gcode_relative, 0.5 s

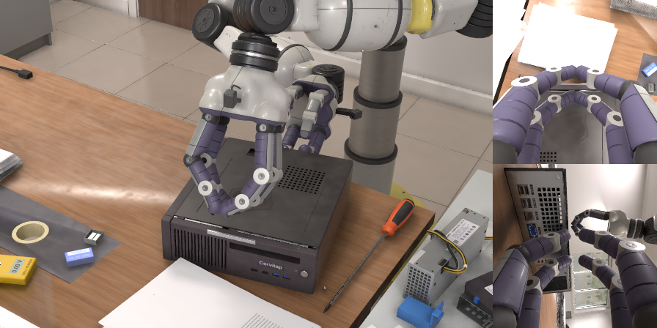R 774 190 105, 94 33 11, -10 -4 99, 14, tips 30 -20 234, 29 20 234, -29 20 234, -29 -19 235. L 1096 272 154, 47 16 -87, 32 -95 0, 0, tips 30 12 231, 29 -7 231, -29 -10 231, -29 9 231. Camera 1924 924 930, -67 -50 -55, -61 79 2

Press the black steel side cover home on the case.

T1 G91 G1 X2.9 Y0.4 Z1.3 A0.0 B0.0 C0.0 S14.0
T2 G91 G1 X-81.8 Y-5.3 Z27.4 A-1.4 B4.2 C0.0 S1.7
T2 M100 (thumb) 0.0 27.0 12.6
T2 M100 (index) 0.0 -36.7 20.9
T2 M100 (middle) 0.0 -36.8 20.5
T2 M100 (ring) 0.0 36.7 20.5
